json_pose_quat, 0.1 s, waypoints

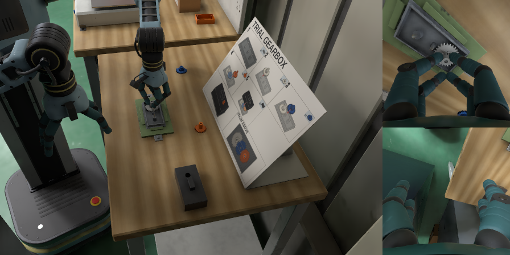R 465 93 1032, 0 0 -100, 0 100 0, 112, tips 19 -66 131, 19 66 131, -19 66 131, -19 -66 131. L 276 377 858, 1 0 -100, -94 -35 -1, 8, tips 19 12 131, 19 -12 131, -19 -7 130, -19 7 129. Base. Camera 1006 33 1589, -57 38 -73, 52 85 4
{"right": {"position": [0.465, 0.093, 1.032], "rotation": [0.001, 0.000, -1.000, 0.001], "gripper": 0.112, "thumb": [0.019, -0.066, 0.131], "index": [0.019, 0.066, 0.131], "middle": [-0.019, 0.066, 0.131], "ring": [-0.019, -0.066, 0.131]}, "left": {"position": [0.276, 0.377, 0.858], "rotation": [0.002, -0.821, 0.570, -0.003], "gripper": 0.008, "thumb": [0.019, 0.012, 0.131], "index": [0.019, -0.012, 0.131], "middle": [-0.019, -0.007, 0.130], "ring": [-0.019, 0.007, 0.129]}, "base": [0.000, 0.000, 0.000]}

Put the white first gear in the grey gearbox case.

{"right": {"rotation": [0.000, 0.000, -1.000, 0.001]}, "left": {"position": [0.275, 0.379, 0.878], "gripper": 0.026, "thumb": [0.019, 0.023, 0.131], "index": [0.019, -0.023, 0.131], "middle": [-0.019, -0.020, 0.131], "ring": [-0.019, 0.020, 0.130]}, "base": [-0.001, 0.001, -0.001]}
